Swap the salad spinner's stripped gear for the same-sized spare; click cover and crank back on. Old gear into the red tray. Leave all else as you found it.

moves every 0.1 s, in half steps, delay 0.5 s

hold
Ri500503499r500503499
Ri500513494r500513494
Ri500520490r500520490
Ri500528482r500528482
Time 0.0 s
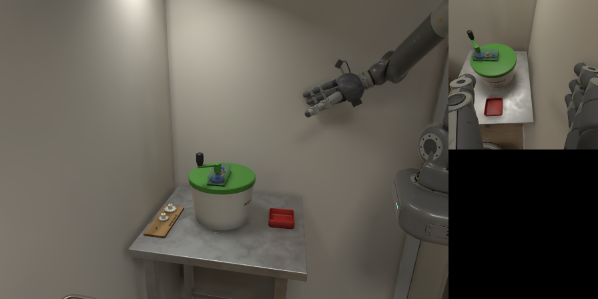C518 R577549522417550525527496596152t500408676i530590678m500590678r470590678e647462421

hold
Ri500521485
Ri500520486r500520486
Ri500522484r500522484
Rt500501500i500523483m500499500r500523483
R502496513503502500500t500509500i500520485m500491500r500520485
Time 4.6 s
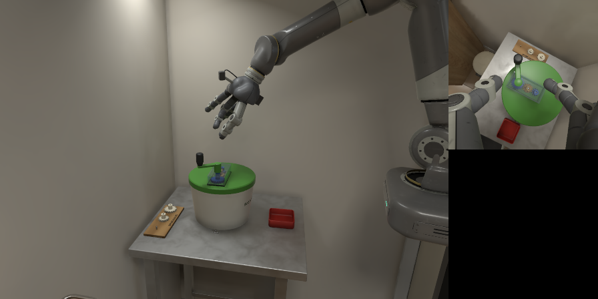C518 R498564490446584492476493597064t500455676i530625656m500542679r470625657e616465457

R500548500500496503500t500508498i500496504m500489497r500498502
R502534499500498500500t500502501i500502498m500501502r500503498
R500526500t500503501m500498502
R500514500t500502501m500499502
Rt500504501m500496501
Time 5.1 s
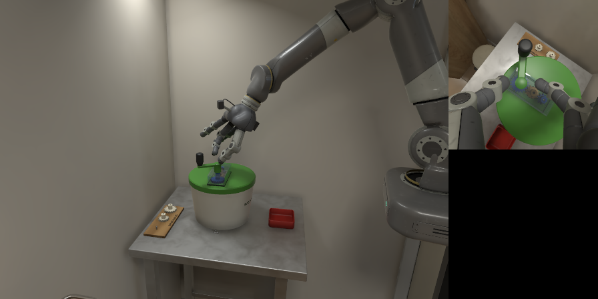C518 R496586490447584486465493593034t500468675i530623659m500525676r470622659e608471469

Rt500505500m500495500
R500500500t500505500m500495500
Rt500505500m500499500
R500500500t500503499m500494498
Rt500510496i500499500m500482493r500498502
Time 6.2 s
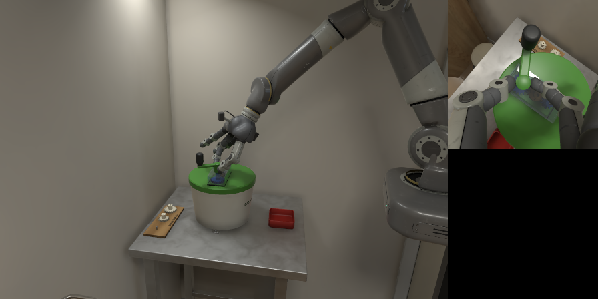C518 R496592490447584486464493593020t500476676i530620661m500519678r470623659e606473472

R500480500500498500500
R500482500
R500484500
R502482499
R502476499
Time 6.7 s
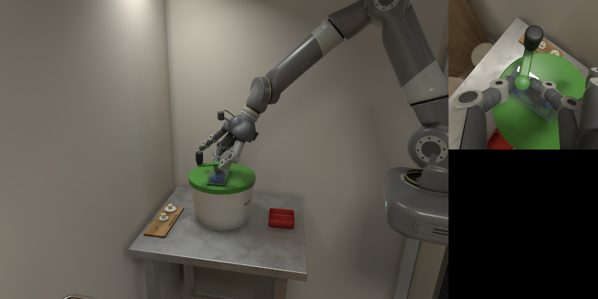C518 R496590490447584485463493593018t500477676i530607671m500518677r470608670e607472471

R502478499
hold
hold
R498500501
hold
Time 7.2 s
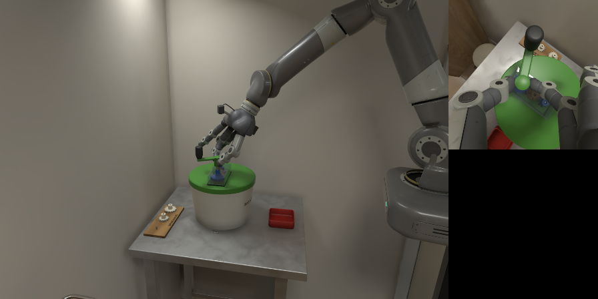C518 R496585490447584485463493592018t500477675i530603673m500518677r470606671e609471468

R504500495500502500500
R514504482500508497500
R526510468502516493500
R538516457502524489500
R541518451502528486500
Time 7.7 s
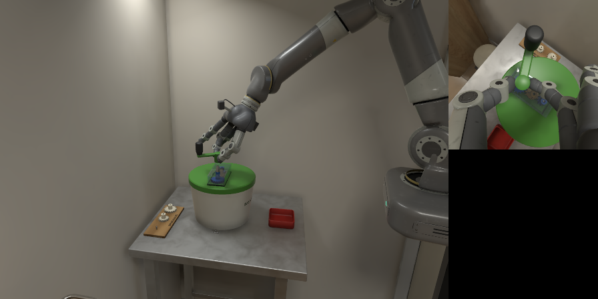C518 R496583490447584485463493592018t500477675i530603673m500518677r470606671e609471468

R540520453501530484500
R539522455501532484500
R537522456499532486500
R534522455499532486500
R534524458498532484500
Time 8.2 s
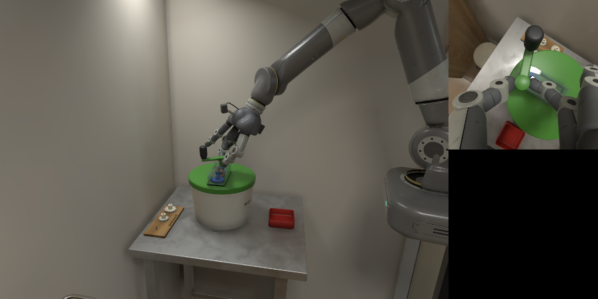C518 R503585482451587493476494597018t500477675i530603673m500518677r470606671e612467457

R534530458495532484500
R532534459495532486500
R532540459495532486500
R529550459494532485500
R524564462495528486500
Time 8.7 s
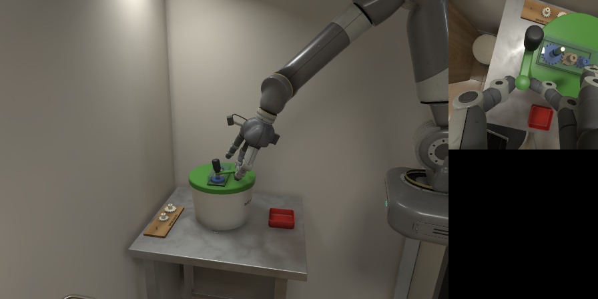C518 R514592470463593506505496600018t500477675i530603673m500518677r470606671e613465446

R519582469497516492500
R514594475
R511600485
R505596489
R501590494
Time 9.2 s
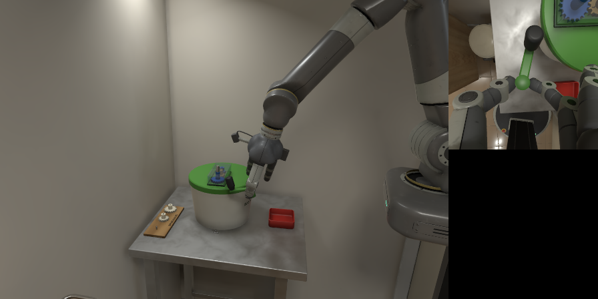C518 R523603459479597510535498594018t500477675i530603673m500518677r470606671e605467442

R500574497
R500552500
R500536500
R500528500
R500520500t500513496i500503498m500482493r500501499
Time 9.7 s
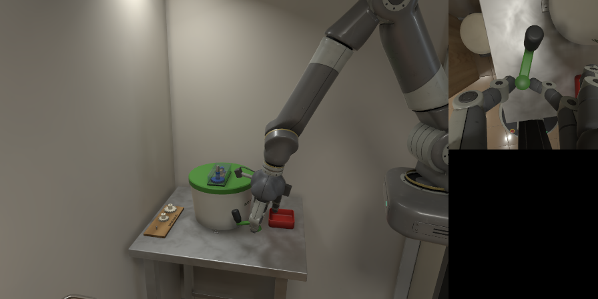C518 R525630454482598510539498592018t500477675i530603673m500518677r470606671e585477439

Rt500502499i500501500m500497499r500501500
Rt500499500m500501500
Rt500498500m500502500r500502499
Rt500497500m500503500
Rt500494500i500504498m500507500r500504498
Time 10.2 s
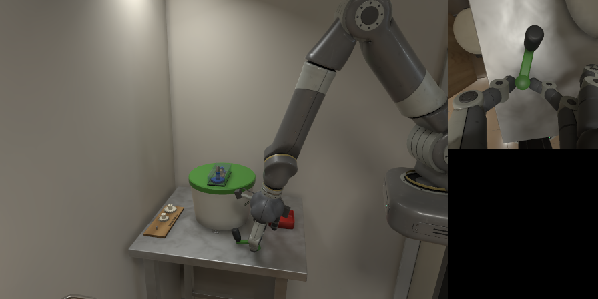C518 R525642454481598510539498592018t500477676i530603673m500518677r470606671e576484438

Rt500490500i500512492m500511500r500510493
Rt500494500i500515489m500508500r500513490
Rt500497500i500510492r500510492
R500492500r500505496
R500474500i500505496r500505496
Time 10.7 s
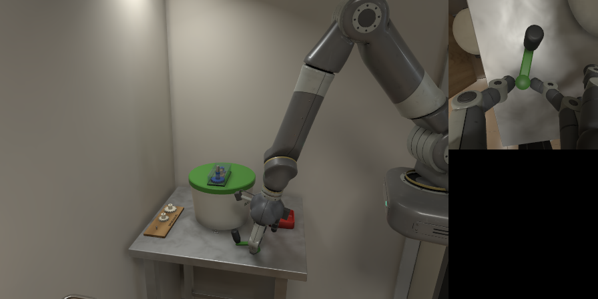C518 R525643454481598510539498592025t500474676i530603673m500522678r470607671e576484438

R500458500501500502500t500494500i500507495m500507500
R501446502502500503500t500485500m500515500r500505496
R501434502503498508500t500477500i500505496m500523500r500505495e562460500
R499414506507494512500t500473500i500507494m500527500r500504496e581452493
R498402511509494516500t500471500m500528500r500504496
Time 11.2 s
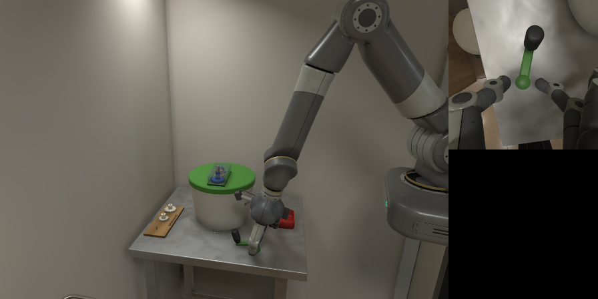C518 R525641454481598510538498592040t500467676i530613667m500530678r470616664e578482438

R492398516511494519500t500469500m500528500r500503497
R486402525511492522500t500478499
R479408535511492522500t500487499
R469416550511492522500r500503497
R462428560509492519500r500503497
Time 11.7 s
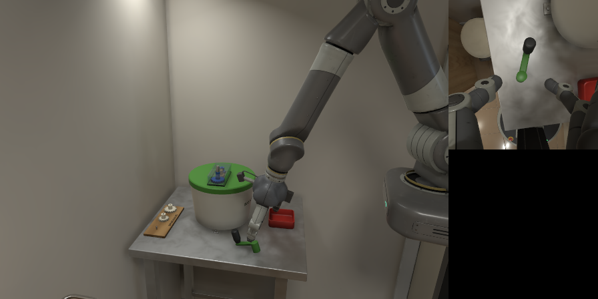C518 R525622455473595513536498593088t500444676i530622659m500555679r470620661e597470436

R460444567508492514500r500503497
R465466558r500506494
R472482543501496502500
R472488540
R473488544500496500500
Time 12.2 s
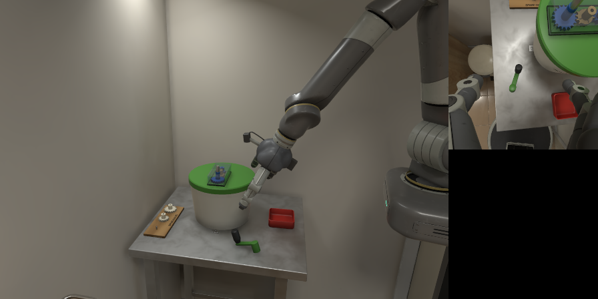C518 R519596464453586519529495595135t500420676i530625657m500579679r470619662e617464437

R464494556500496500500e469508525
R454502573498494501500e453516534
R451514573501494502500e450520544
R458522568501496502500e453522551
R473528544e463520544
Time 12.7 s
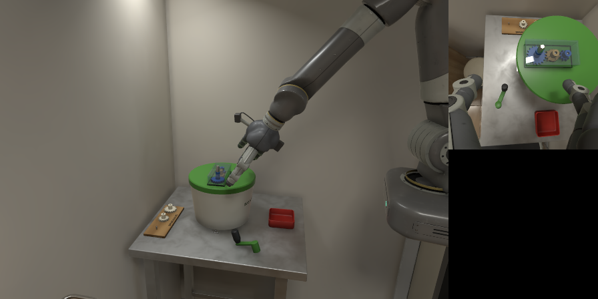C518 R510589478449584519525494597137t500419676i530625657m500579679r470619662e615464444

R489536518500498500500t500502500e475516530
R498538501t500506500m500496499e481514521
R499534498e484512519
R500524500e489508513
Rt500502500m500495500e496502505
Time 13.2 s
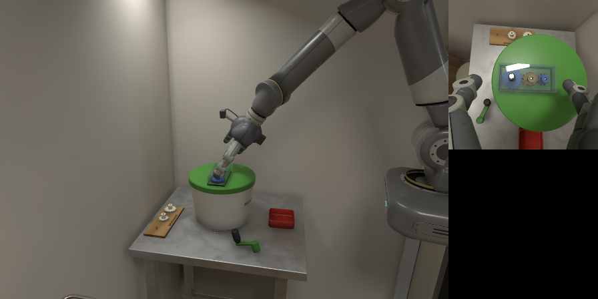C518 R499592496448584516521494598137t500419676i530625657m500579679r470619662e602470455

Rm500494500
Rt500502500m500494500
Rt500503500m500494500
Rt500504500m500499500
Rt500507501i500499501m500487501r500505496
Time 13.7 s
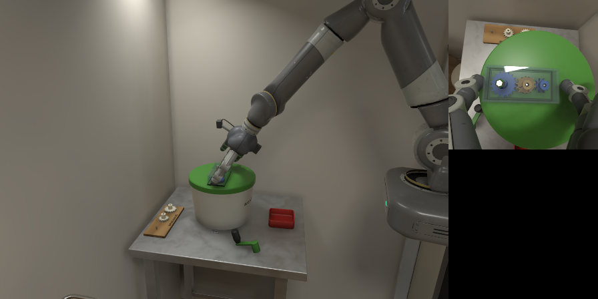C518 R498600497448584516521494598127t500424676i530625657m500575678r470619662e598472460

Rt500519502i500496504m500468500r500502499
Rt500530502i500492507m500450496r500497502
R500494500t500532501i500491508m500450495r500492506
R500488500t500534500i500492507m500449494r500492506
R500474500501500502500i500491506r500492506
R499458498i500493505r500492505
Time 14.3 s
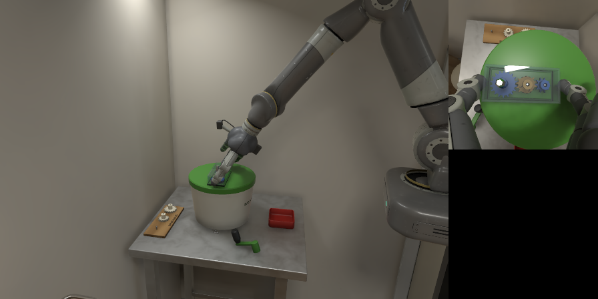C518 R498600497448584516521494598119t500426676i530624657m500569678r470620661e599472460

R503458498i500495503r500492505
R500464500r500493504
R501476502r500493504
R501488502
Ri500505497r500495503
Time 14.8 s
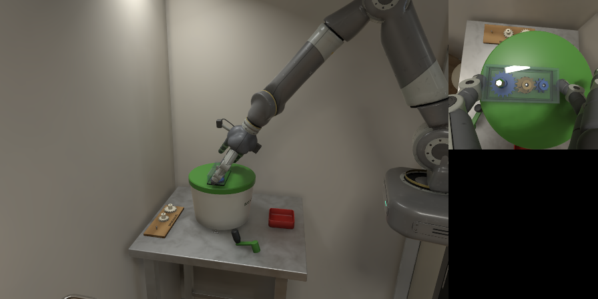C518 R498596497447583516520494598116t500427676i530610669m500566678r470611668e601470458

hold
hold
R498488501
R495474506
R484464522
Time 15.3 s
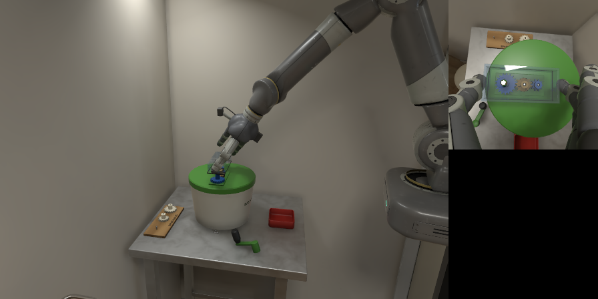C518 R498589497447583516520494598116t500427676i530602674m500566678r470601674e604469455

R471466538
R458486555
R453510564
R455536560
R461556551500500500500
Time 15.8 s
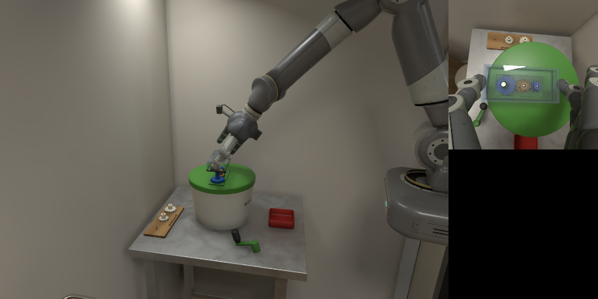C518 R497586498447584516520494598116t500427676i530608671m500566678r470599675e605468455

R473560534
R486554518
R496540505
R501528502t500531500m500454495
R502516499t500514501m500479500
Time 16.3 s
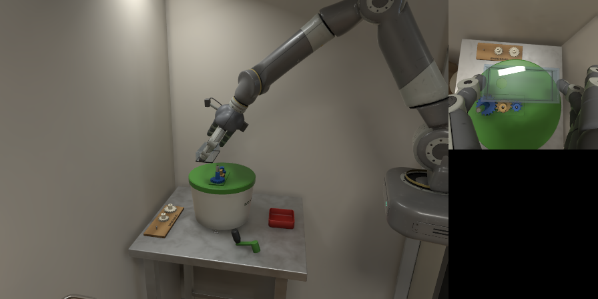C518 R485588513448584516520494598116t500427676i530608671m500566678r470599675e593477465

R502504499t500499500m500500501
Rt500498500m500502500
Rt500497500m500502500
Rt500496501m500503500
hold
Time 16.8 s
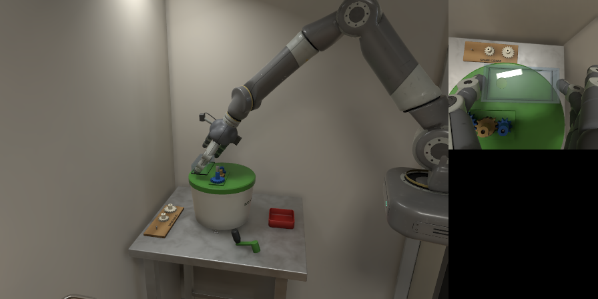C518 R482600517448584516520494598116t500427676i530608671m500567678r470599675e588481470

Ri500502499m500504500r500503498
R500488500t500501500i500508494m500505500r500514491
R500470500t500498500i500514489m500499500r500526482
R500466497500502500500t500505499i500516487m500489500
R500472497500508500500t500506500m500489500
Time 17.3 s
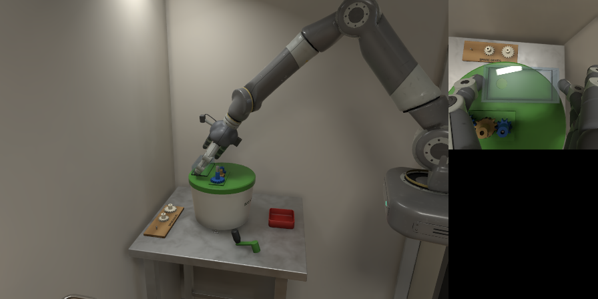C518 R483600517448584516520494598125t500423676i530608671m500570678r470599675e588481470

R504478492500518500500m500489500
R510480483500526500500t500505500m500489500
R515482479500530500500t500506499m500488500
R518488477500534500500t500508499m500488500
R516490478500536500500t500510499m500488500e487496425
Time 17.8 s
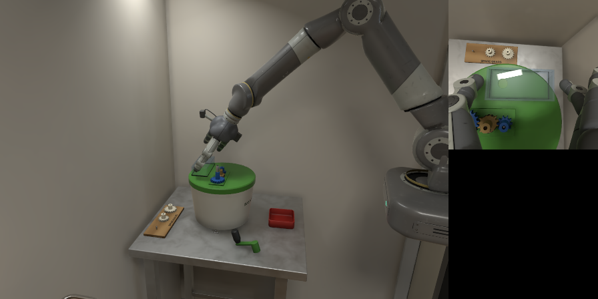C518 R483594517448584517522494597122t500423676i530618663m500568678r470622659e590479466

R515494477502534499500t500510500m500488500e489500431
R516498478502534499500t500510500m500488500e484506430
R515500477500536497500t500510500m500488500e481510427
R515500477500536497500t500510500m500488500e478518422
R515502479502534499500t500510500m500488500e478522422
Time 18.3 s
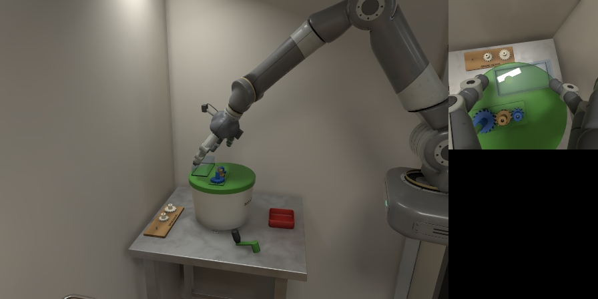C518 R486589512454584529547495588096t500432676i530621661m500551678r470624657e588476448

R513502478500534500500t500512500m500489500e480524428
R515504479500536500500t500512500m500494500e479526434
R516506478502536499500t500512500m500495500e478530439
R513508478502534499500t500512500m500498500
R513512478502534499500t500512500
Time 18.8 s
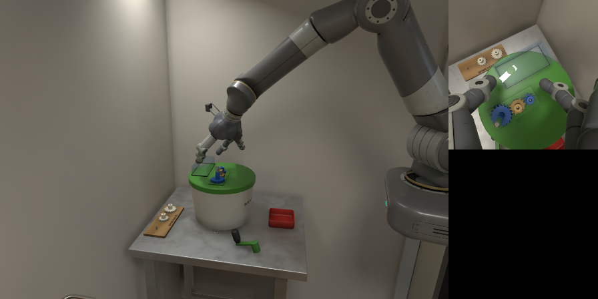C518 R491589506466584543573495568065t500446676i530621660m500534678r470625657e583479428

R515518479502534499500t500512500
R509520486500528500500t500501499m500497499
R505520494500520500500t500501500m500499500
R503522498500512500500t500501500
R500524497t500506499i500502498m500494498r500499501
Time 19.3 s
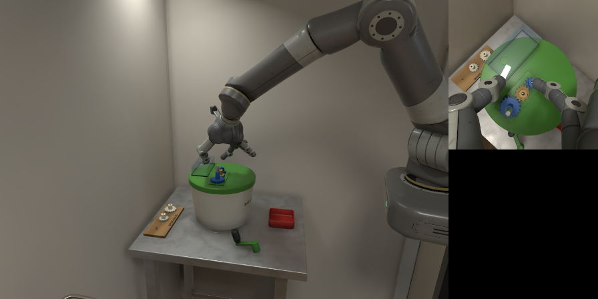C518 R495590501482584551592495540040t500461676i530621660m500525678r470625657e578487413

R500524500t500504500i500504496m500495500r500500499
R501522502t500505500
R501516502t500504500m500497501
Rt500504500m500496500
R500500500t500504500m500495500
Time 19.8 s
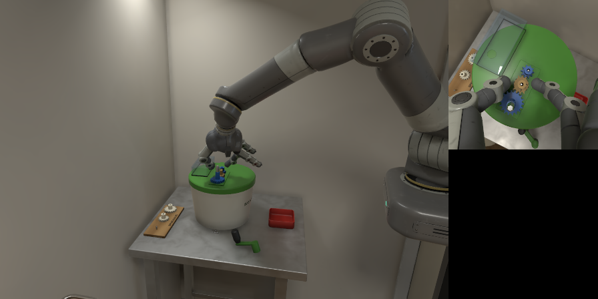C518 R497596498492584554598495521033t500468676i530621660m500524678r470625657e573494407

Rt500504500m500495500
Rt500504500m500495500
Rt500504500m500499500
Rt500504500m500500499
Rt500501500i500504496m500497499
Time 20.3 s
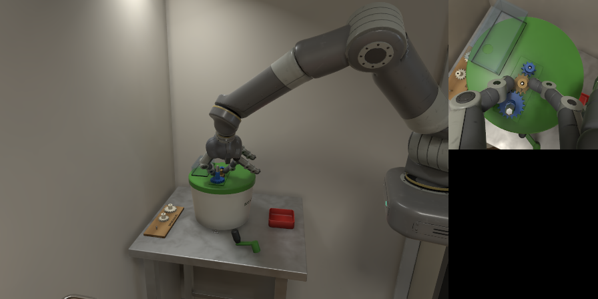C518 R498600498492584554598495521020t500474676i530620661m500517678r470620661e572495407

Rt500503499i500503498m500490497r500503497
R500488500t500506497i500498501m500484494r500499501
R500470500t500508497i500494504m500483493r500495504
R503456500t500509497i500492506m500483493r500494505
R509452499i500492506r500493505
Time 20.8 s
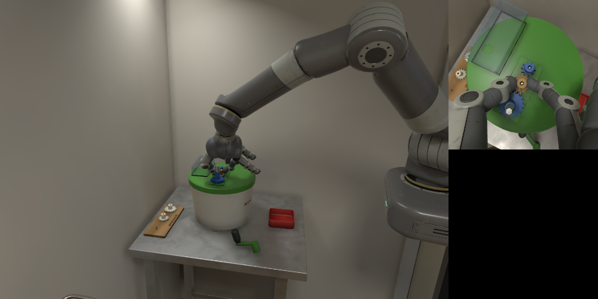C518 R498600498492584554598495521014t500479676i530620661m500515678r470619662e572495407

R532458496499500498500i500492505r500495503
R560466498i500492505r500497502
R584482496499500498500i500492505r500495503
R595498495497500500500i500492505r500494504
R598516495497500500500i500492505r500495503
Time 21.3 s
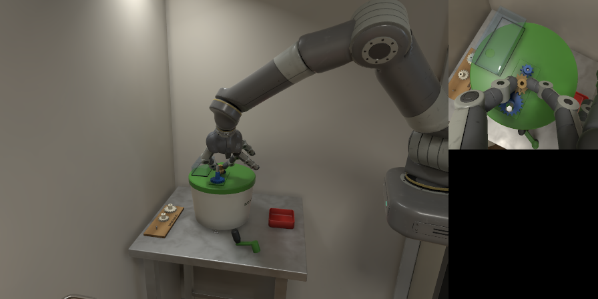C518 R498593498492584554598495521011t500479675i530615665m500514678r470613667e576491407

R598528495i500493504r500496502e551468502
R592540494498500497500e540476503
R586548496
R578560495496500498500r500497501
R569570497
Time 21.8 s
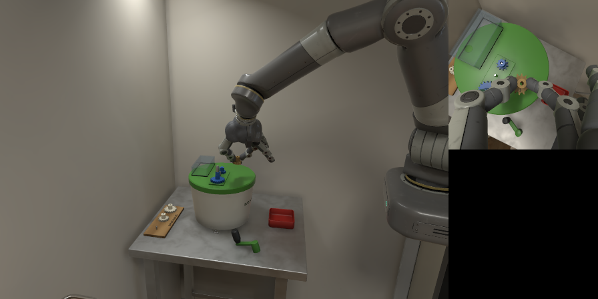C518 R518588497492585553597496522011t500479675i530603672m500513678r470605672e592480406

R559580499i500499500r500496502
R548588497496500498500r500495502
R535590497
R522588499i500498501
R512572499
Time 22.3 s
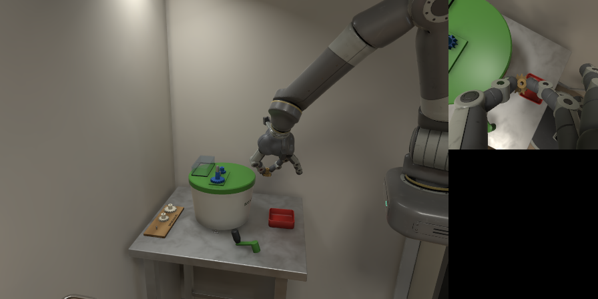C518 R542601495492586550597495523011t500479675i530598676m500513678r470601674e597476406

R504550499497500500500
R502528499
hold
hold
hold
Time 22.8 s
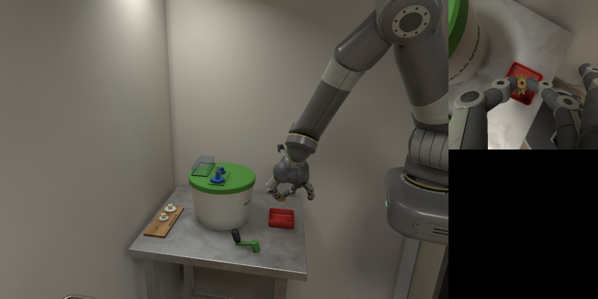C518 R552625495493587549597494523011t500479675i530596676m500513678r470595676e580486410

hold
hold
R501512502
R502526503
R502534503
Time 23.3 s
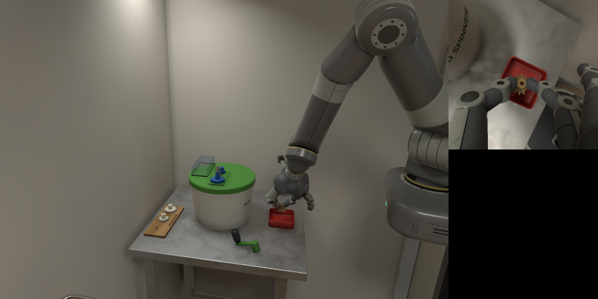C518 R552631495493587548597495523011t500479675i530595677m500513678r470595676e578487412

R501536502
R500536500
R500530500t500506498m500488495
R502516499t500502499m500496498
Rt500499500m500501500
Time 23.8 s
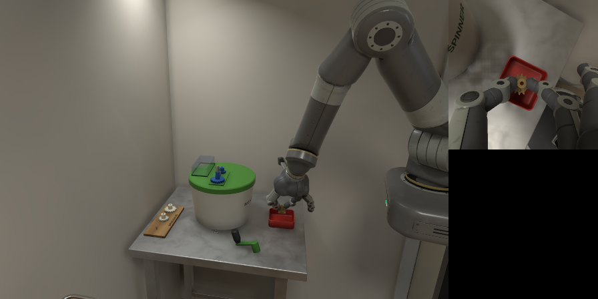C518 R553634495494587548597495523011t500479675i530595677m500513678r470595676e573490413

R500498500t500498500m500502500
R500498500t500496500m500503500
Rt500496500m500503500
Ri500502499m500504500r500502499
R500496500t500500501i500516491m500505500r500515492
